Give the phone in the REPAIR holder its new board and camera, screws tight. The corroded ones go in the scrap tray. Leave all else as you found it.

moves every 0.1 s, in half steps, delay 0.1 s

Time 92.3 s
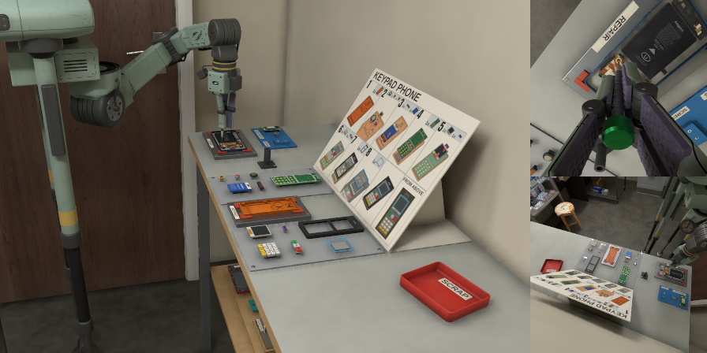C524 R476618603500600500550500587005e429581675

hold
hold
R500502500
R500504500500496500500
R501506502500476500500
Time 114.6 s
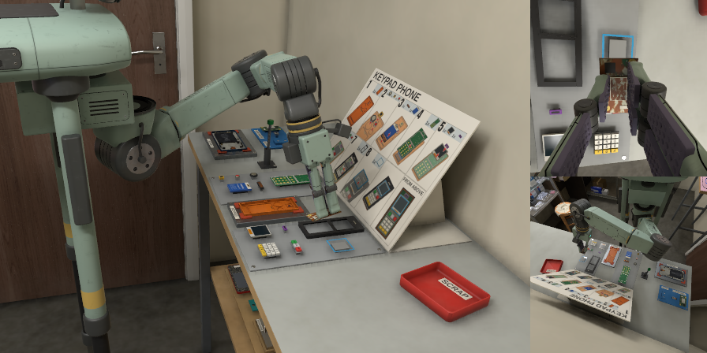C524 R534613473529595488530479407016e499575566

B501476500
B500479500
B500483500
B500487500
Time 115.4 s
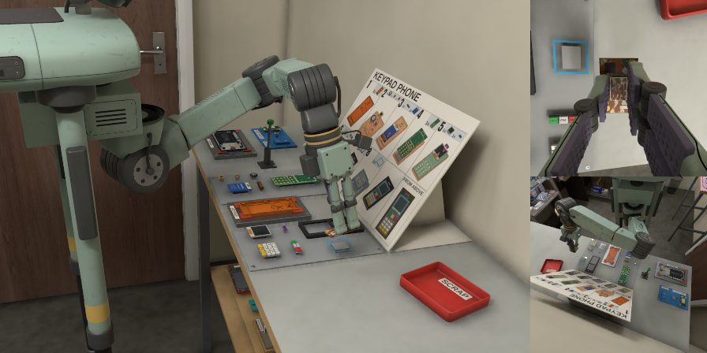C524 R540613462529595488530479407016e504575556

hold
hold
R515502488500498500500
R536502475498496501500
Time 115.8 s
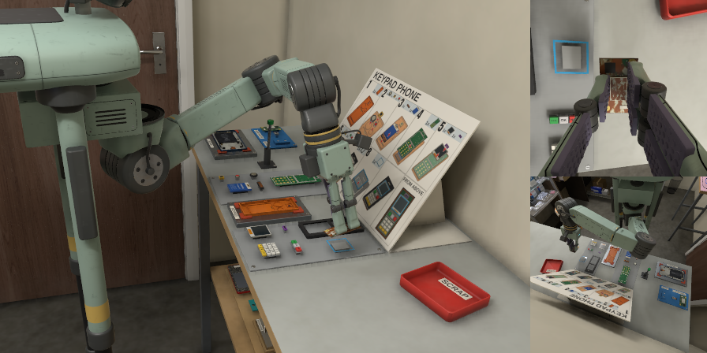C524 R541614461529595488531479407016e505575555

R566504453496492501500
R590506436494490500500
R599512433497488503500
R603516436500488506500
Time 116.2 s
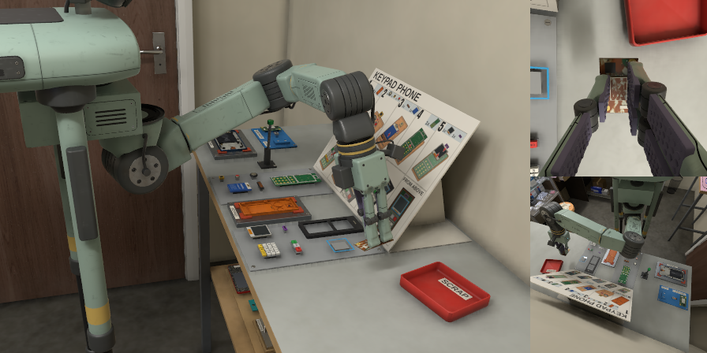C524 R558615449527596487538478410016e513575541

R600520448505488513500
R597524457509490518500
R591526464512492521500
R584524468514492521500
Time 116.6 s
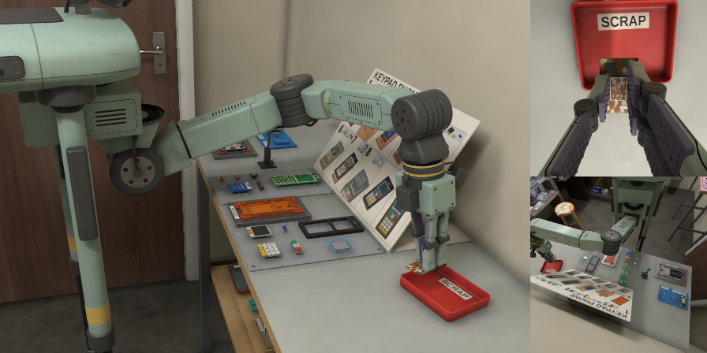C524 R579620440513599495546489412016e522579517

R562518476511494513500
R543514483508496510500
R525508491
hold
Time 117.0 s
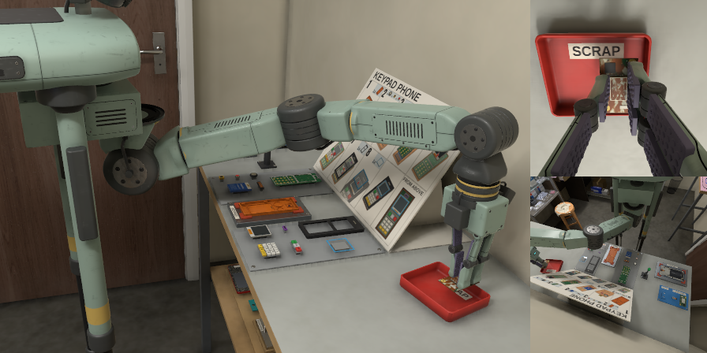C524 R588623436504600500550498413016e523581497

hold
hold
hold
hold
R492506501
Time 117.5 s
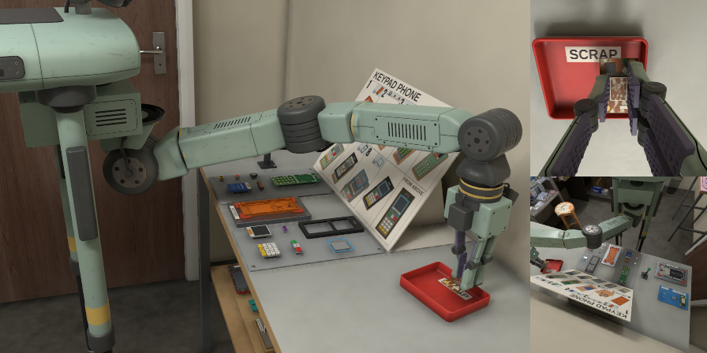C524 R589623436505600501550498413016e523581498

R482516502501498502500
R480530503
R482538502
R488536502
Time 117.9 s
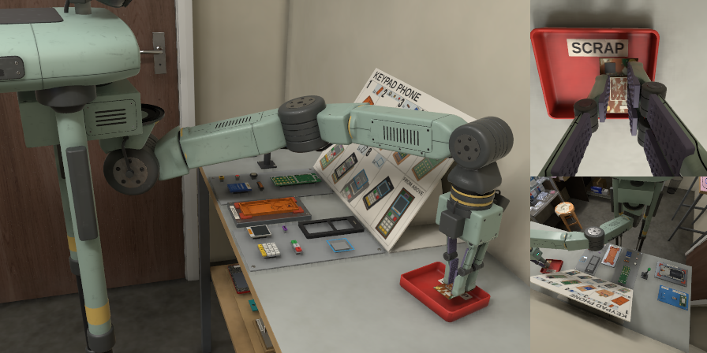C524 R585628436505600501550499414016e524583503

R496530501500500500500
R500518500
R500510500500500500510
R500502500500500500505
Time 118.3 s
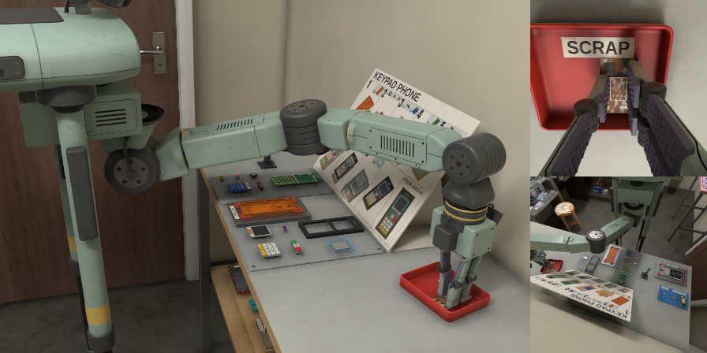C524 R584633436505600501550499414017e524585504

hold
hold
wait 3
R500492500
R499480503
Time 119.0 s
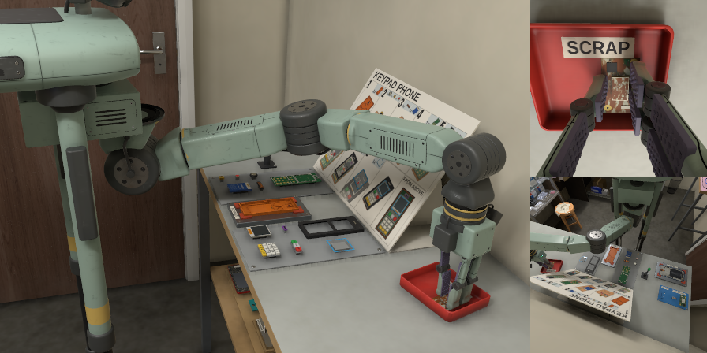C524 R584633436504600501550499414021e524585504

R492462507499502496500
R481450513497506492511
R459450529493514486500e489476582
R438458545490520478500e480480624
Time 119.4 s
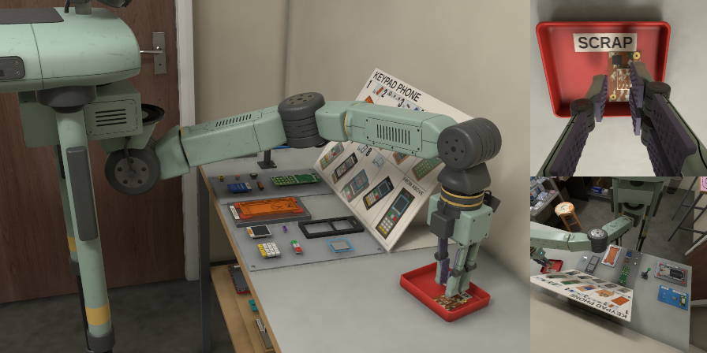C524 R581624438509600499547495412025e522580513

R422462562490526472500
R410464570492528471500
R409472579498530477500
R413480590505530485500
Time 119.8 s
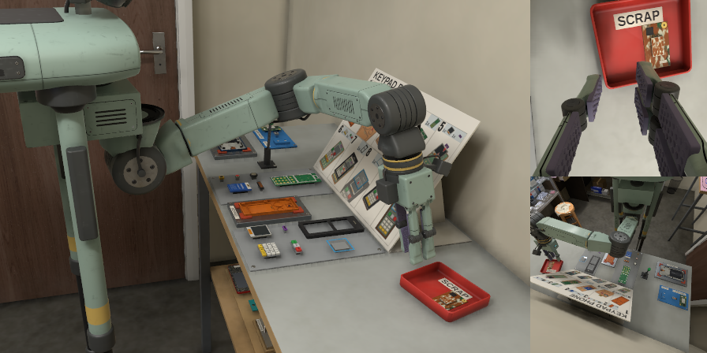C524 R564616452529595490527482406032e512576543

R420488598513530493500e442504599
R425494605517528500500e442510588
R428496608518528504500e438512583
R426496609518528504500e431516582
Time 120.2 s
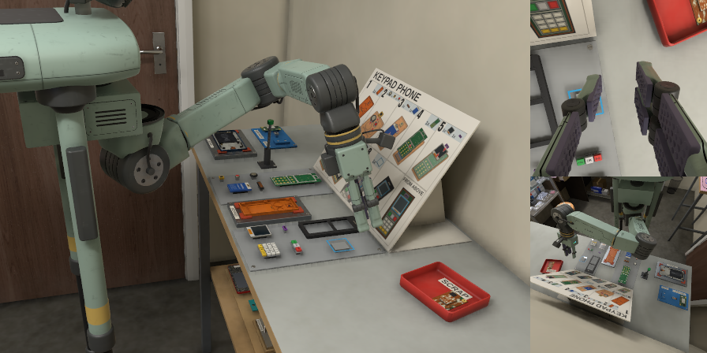C524 R547614473532594492506489401032e499577564

R426496609518530504500
R426496609520530503500
R425496611520528503500e400508571
R425496611519528506500e387502565
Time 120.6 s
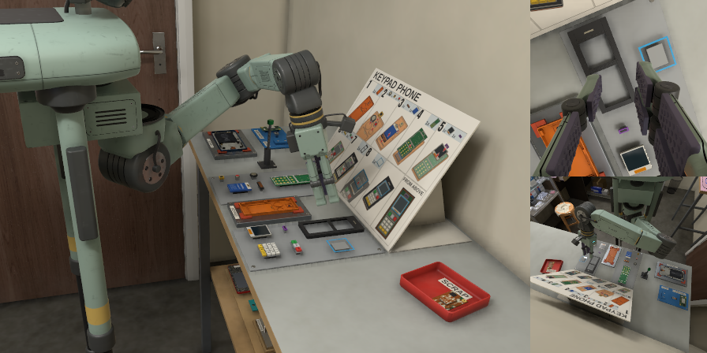C524 R531613495530595498484503401032e480581580

R428498608519530506500e369492557
R429500610520532508500e353486548
R431500611520534510500e349488534
R433502615523536511500e347496522
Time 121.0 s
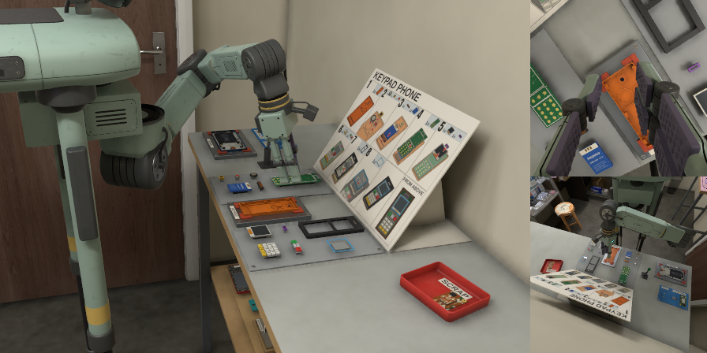C524 R515613519527596505462515409032e449579590

R436504614521536512500e352502508
R435504616521538512500e342498492
R433504615521538512500e345496476
R433504615522538514500e357502468
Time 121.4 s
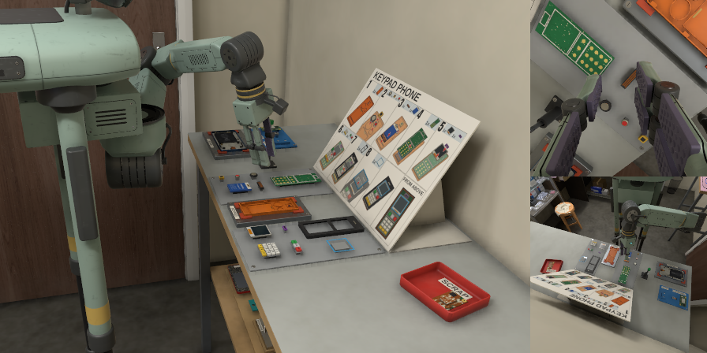C524 R501613542522597513438524425032e417580589

R435504616518536515500e371504459
R440506612516534516500e387496451
R451512608510534516500e416506462
R466518597500530517500e450500473
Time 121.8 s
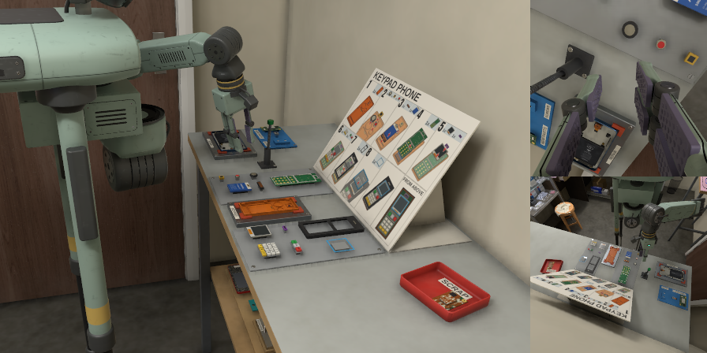C524 R487615566517597519419524447032e393582580

R480524592491524518500e479500488
R487526589487522517500e502512506
R490530586485522518500e513500508
R493530581484520516500e517490507
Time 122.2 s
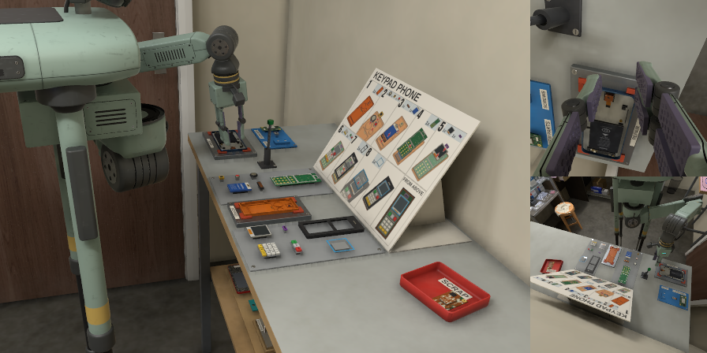C524 R483620585507599509408510463032e392583580

R495520563489516510500e518496509
R498514543492510507500
R500508523497506503500
R501502508501502502500
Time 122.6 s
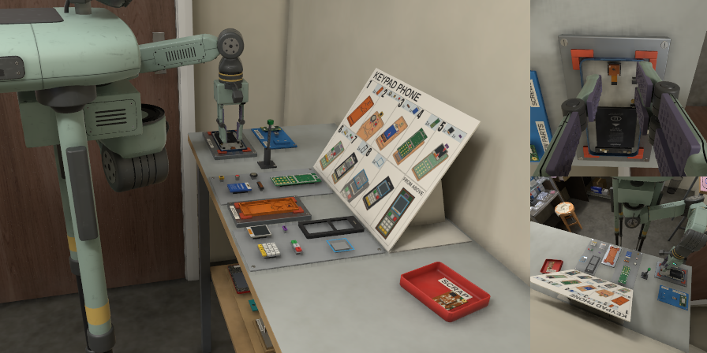C524 R481624597500600500404500472032e395583581

hold
hold
hold
hold
hold
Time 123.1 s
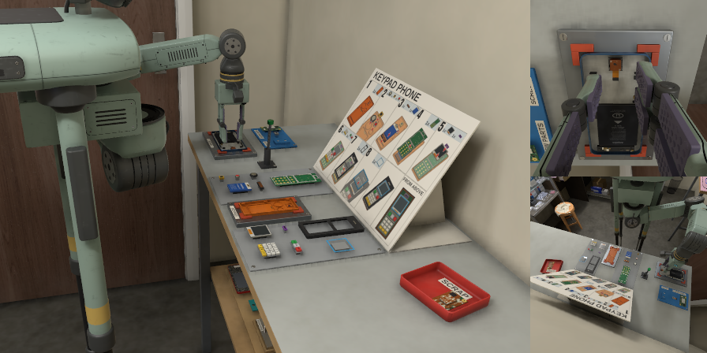C524 R481624598500600500404500472032e395583582

R503500501
hold
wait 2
R500504500500500500483
R500508500
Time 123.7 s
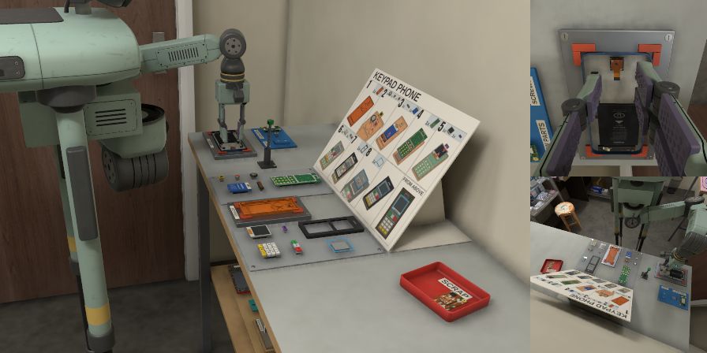C524 R482624598500600500404500472032e395583582

R500514500
R500516500
R502516499
R503516501
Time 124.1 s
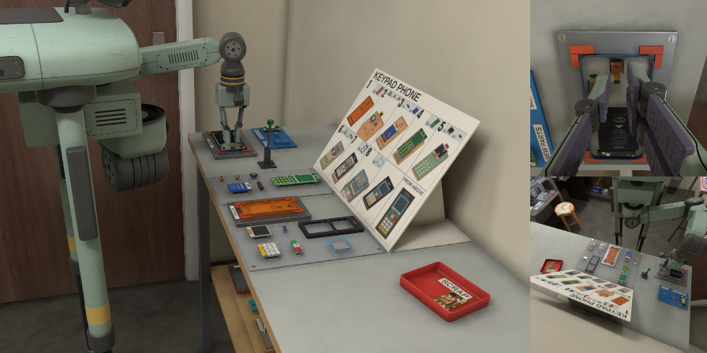C524 R482627598500600500404500472015e395584582

R501516502
R500514500
R500510500
R500506500
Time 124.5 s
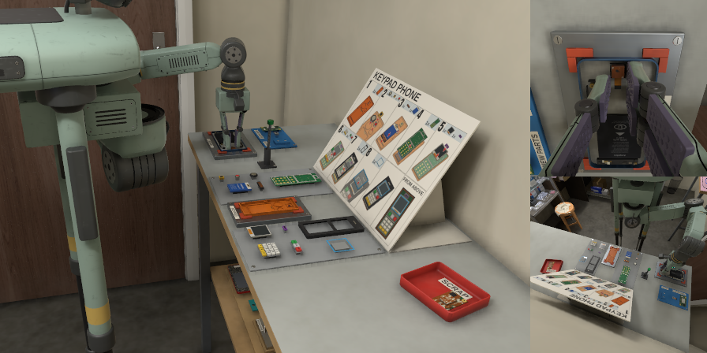C524 R482630598500600500404500472015e395586582

hold
hold
R500500500500500500494
hold
hold
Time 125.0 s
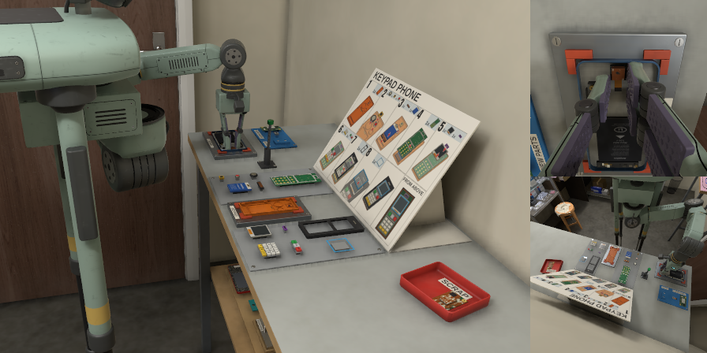C524 R482631598500600500404500472013e395586582

R498502501500500500497
hold
R500502500
hold
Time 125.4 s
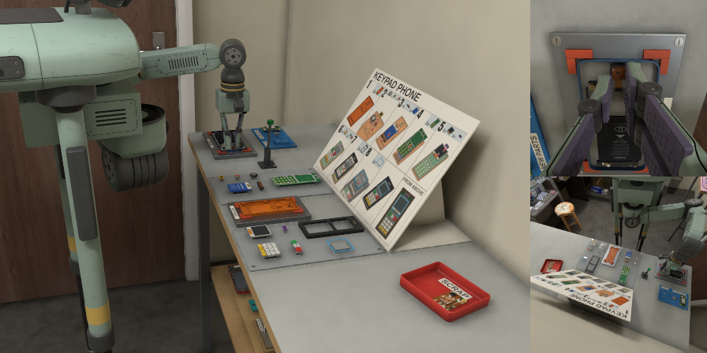C524 R482631598500600500404500472011e394586582

hold
R500494500
R501482496
R501466478505500496500
R503456454512498492500
R505454424518496485500
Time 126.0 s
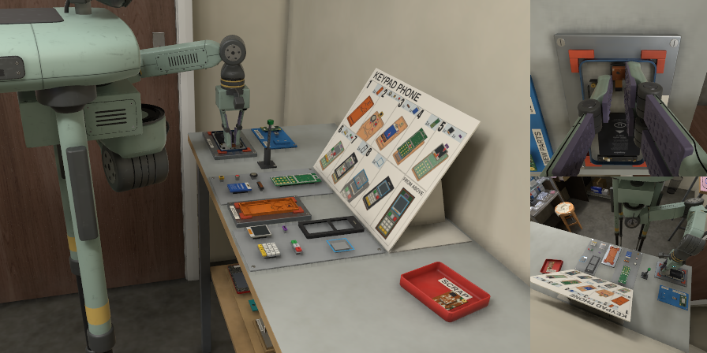C524 R482626595502600503404503472011e393582580

R510458401523496481500
R518466390519496483500
R529472384513494483500
R545482387502496487500
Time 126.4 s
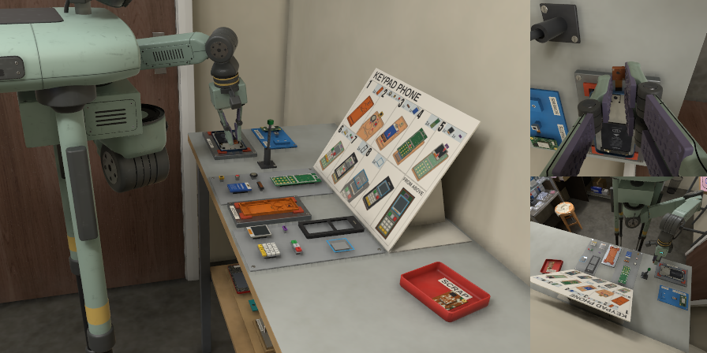C524 R486616570515597520407521470011e390575576

R554490390493498492500e570466524
R564492386489498493500e596476538
R566492387487498492500e616496546
R564494388485498493500e633510546
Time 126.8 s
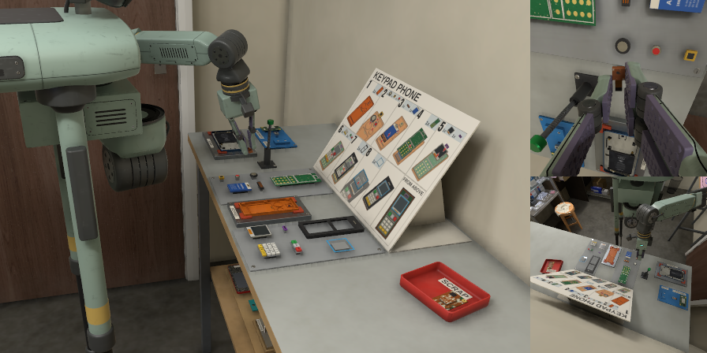C524 R497615550520597517409524468011e409569583

R566494386485498493500e642504535
R564494388487500492500e645504519
R566492387487500492500e653508507
R569494389487498494500e655508494
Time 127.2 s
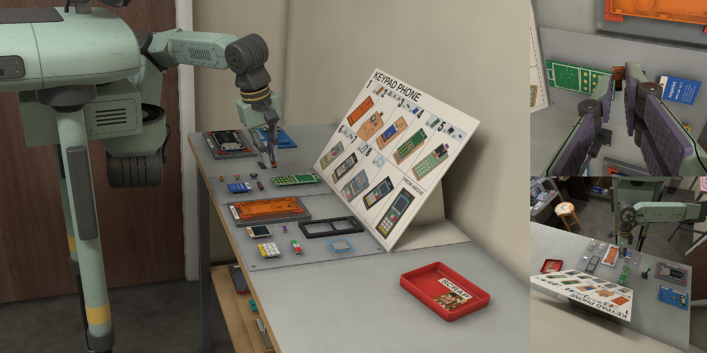C524 R511613527525597508410526465011e440570588

R569496391487498494500e649504477
R571500390488498496500e649512464
R573502394488498496500e641516454
R575506395490496495500e638524445
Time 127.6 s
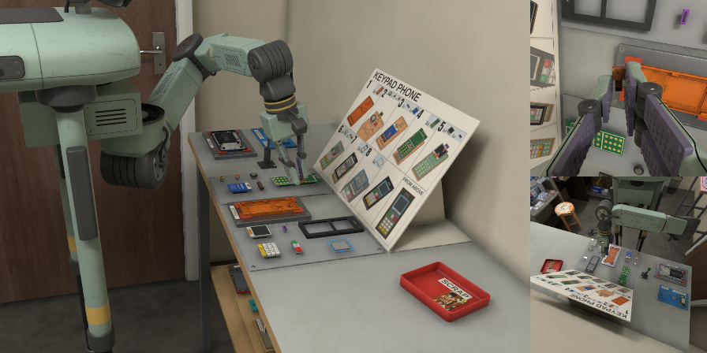C524 R526613504527596500412525461011e471571581

R575506395490496495500e617512435
R575506395488498496500e596502430
R573504396490498495500e599520425
R575504395490496495500e597528419
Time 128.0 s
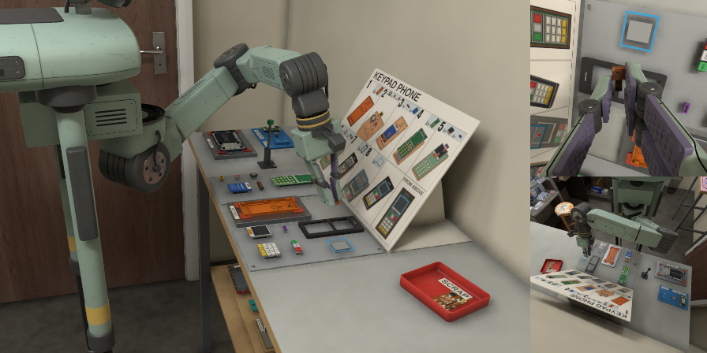C524 R541614482530595494413524457011e495574566

R576506397490496497500
R575508406492496503500
R574512415496496508500
R575522429502496518500
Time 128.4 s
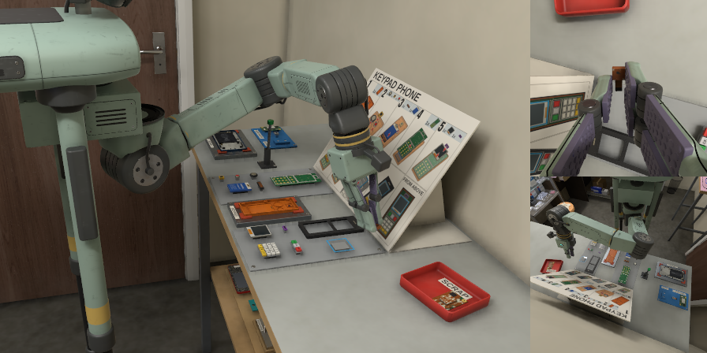C524 R557615461528595490414520453011e510576547

R572526445507496525500
R569528454510496528500
R563528461512496528500
R549522470510496522500
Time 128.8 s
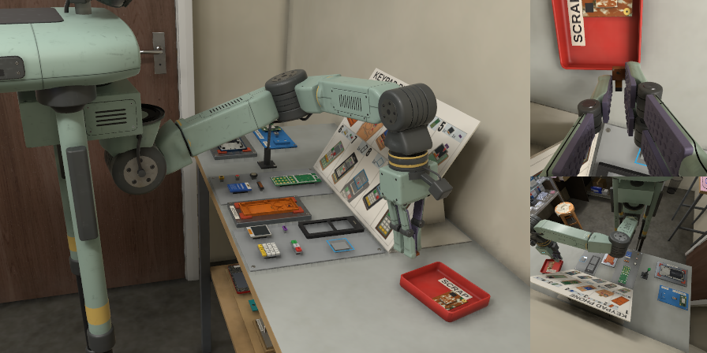C524 R572620449509599496413506451011e520579523

R531516480505498515500
hold
R506502498
R503500501
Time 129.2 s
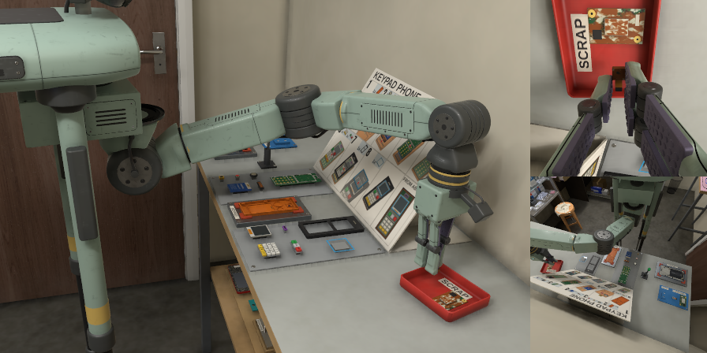C524 R577623445499600499413499450011e522580515

hold
R501504502
R501516502502500499500
R501532502
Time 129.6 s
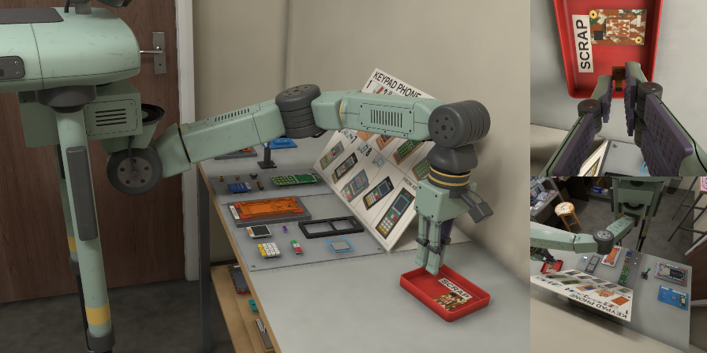C524 R577623446500600500413500450011e522581515

R500542500
R500544500
R500532500
R500516500500500500505
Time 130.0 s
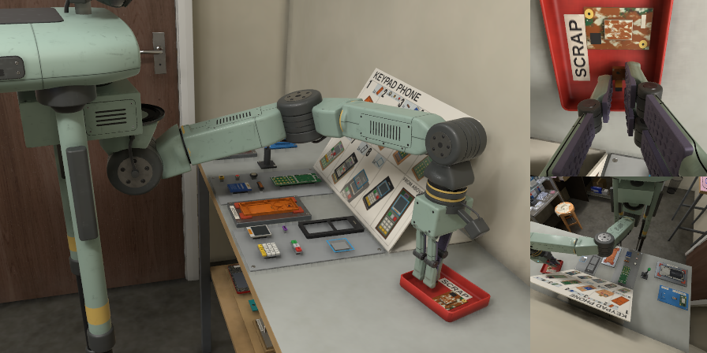C524 R577632446500600500413500450011e523585517

R500506500
hold
hold
hold
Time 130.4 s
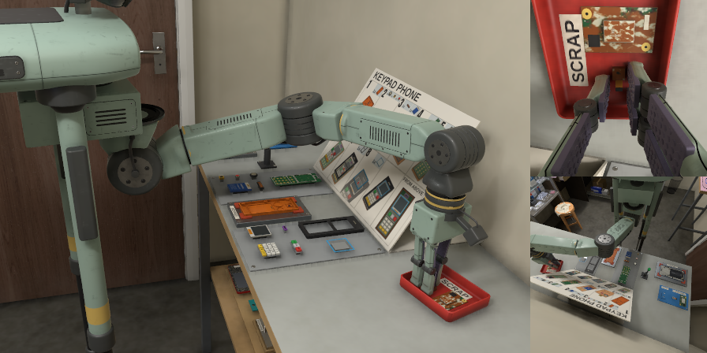C524 R578633446500600500413500450016e523585517

hold
R500490500
R498478501
R491460505499500496500
R484446514497500491515e483460531
R463436534493502481500e470452576
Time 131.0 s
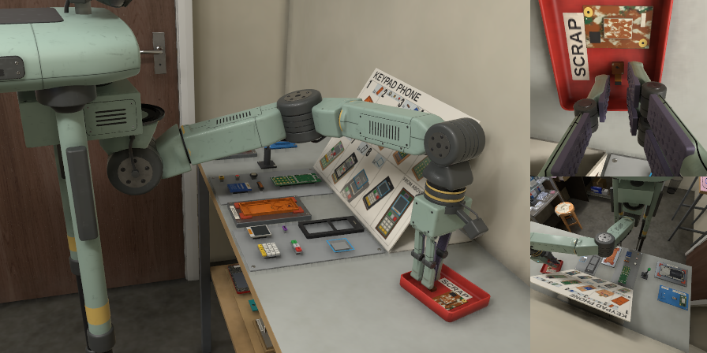C524 R576627447502600500413502450016e522580520

R441436555490504472500e454458620
R428440572488506466500e443474639
R424444580491506467500e441500633
R430452590496504478500e439506615
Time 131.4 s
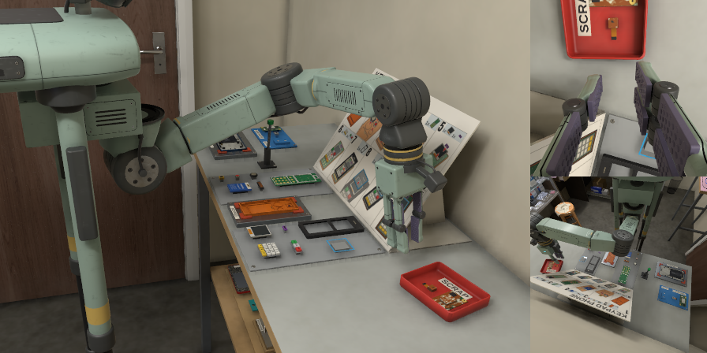C524 R564614459524597493414518452031e510575547

R439462602502504489500e435502597
R446468610508502497500
R450472615510502503500
R451472619510502505500e420490573
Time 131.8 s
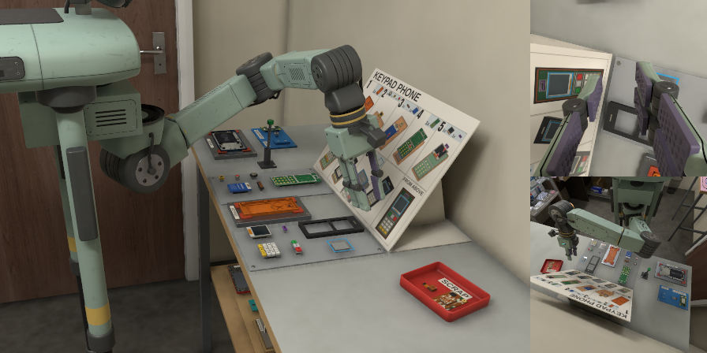C524 R550606480533594494415526455031e495575566

R450472622513502506500
R449472620512502504500
R450474617510502505500
R450472622512500504500e405502550
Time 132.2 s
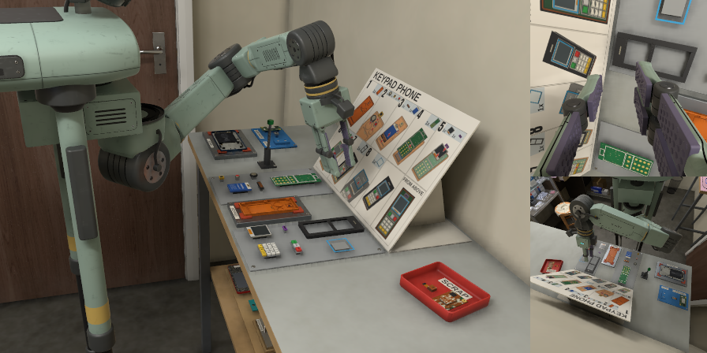C524 R539600505531595500414528458031e477575580

R449472620512500504500e391484541
R451476619513502506500e387484534
R457480624511502507500e386486526
R463486628511502507500e392494519
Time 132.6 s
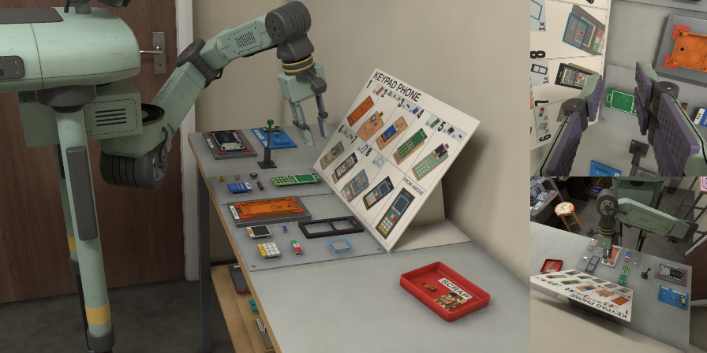C524 R528594530528596508412529462031e453573587

R466488627512502504500e398492511
R467492628512502504500e404496504
R468494630513502506500e418502502
R468496630513504506500e421494494
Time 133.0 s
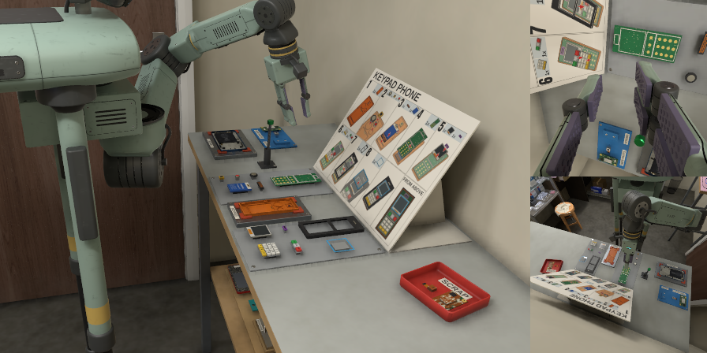C524 R521592557525596515411529465031e433573589

R470496630512504504500e432498494
R475506628512502504500
R483524625512502504500
R492542622512502504500
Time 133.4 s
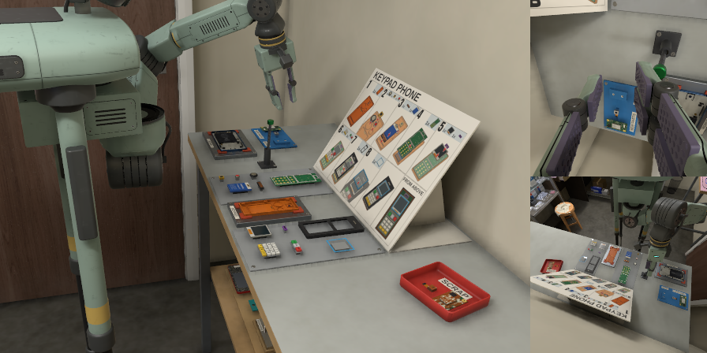C524 R515593584522595522409528470031e421576589

R499552617510504503500e481532507
R503560616508504504500e478512499
R502562614506502504500e488512502
R499564600495502510500e510522509
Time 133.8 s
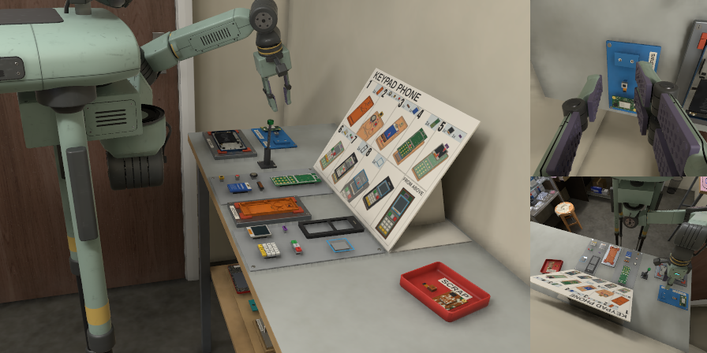C524 R514604609520594526407527474031e418580589

R498570584482502515500
R498570566473500520500
R498566554470500523500e565510511
R498550537473500520500e556494503
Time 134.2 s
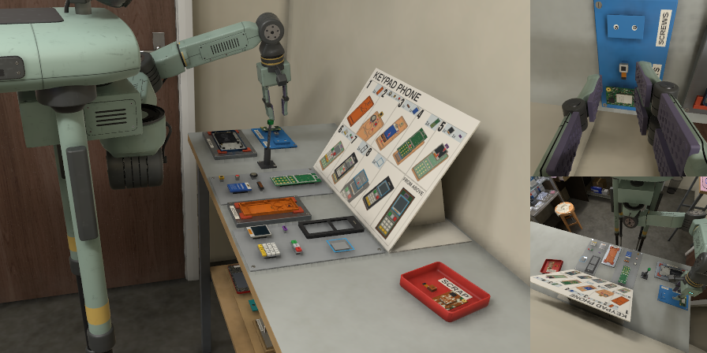C524 R513618626508599511405511472031e428585592

R499530522483500512500e539494501
R501512510
R501506504499500503500
hold
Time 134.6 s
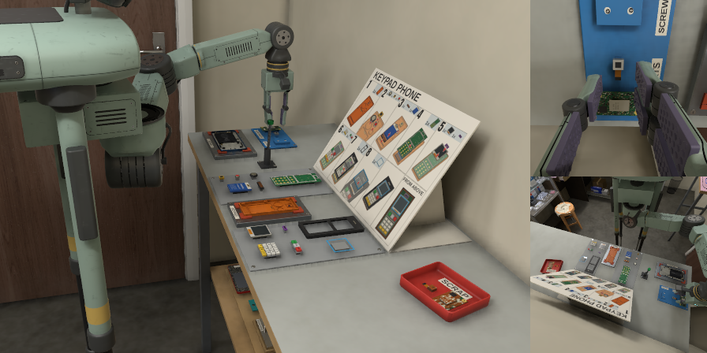C524 R513624630500600500404500472031e433584593

hold
R500502500500500500484
R500506500
R500512500500502500500
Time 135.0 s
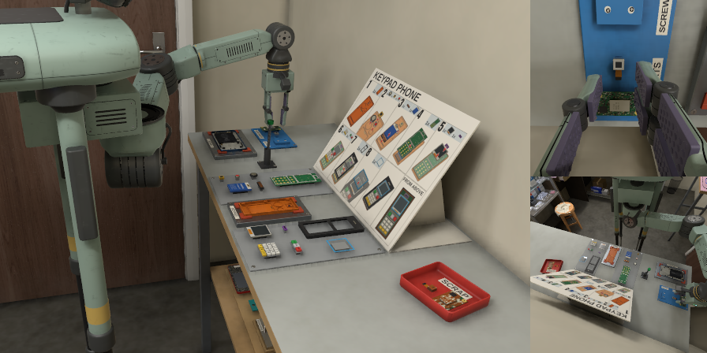C524 R513624630500600500404500472030e433584593

R500516500
R500518500500502500500
R500516500
R500514500
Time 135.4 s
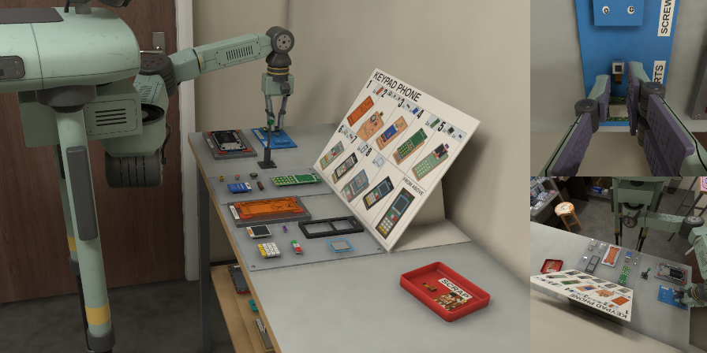C524 R513628630500600500404500473015e433586593

R500512500
R500510500
R500508500
hold
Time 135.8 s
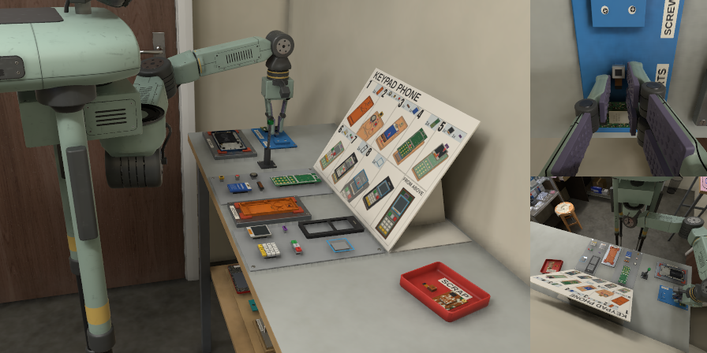C524 R513630630500600500404500473015e432587593

hold
R500500500500502500494
hold
hold
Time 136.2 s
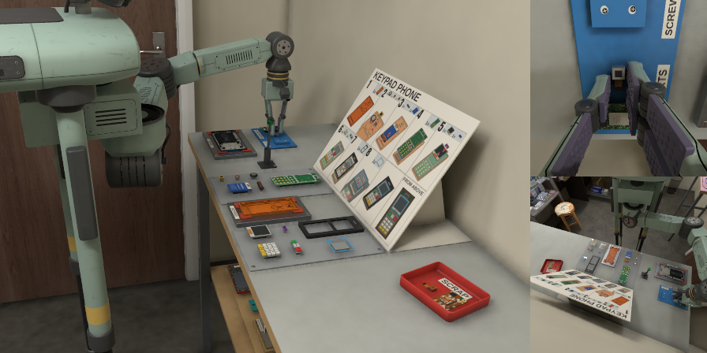C524 R513630630500600500403500474014e432587593

hold
R500500500500500500497
hold
hold
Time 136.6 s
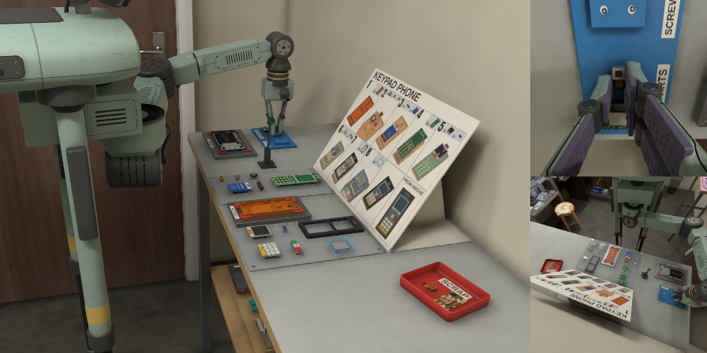C524 R513630630500600500403500474011e432587593

hold
R500492500
R497484497501500497500
R489472487510500492500
R474464475521498488500
R456462458534498482500
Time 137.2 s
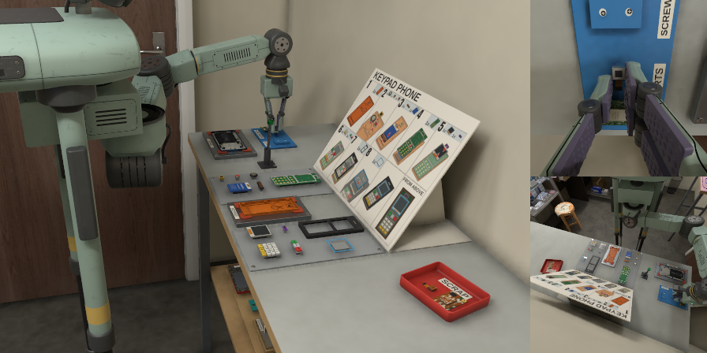C524 R511626628503600505404505474011e425584592

R438466439537500478500
R426478424524500485500
R422494417505500496500
R423512419482500509500
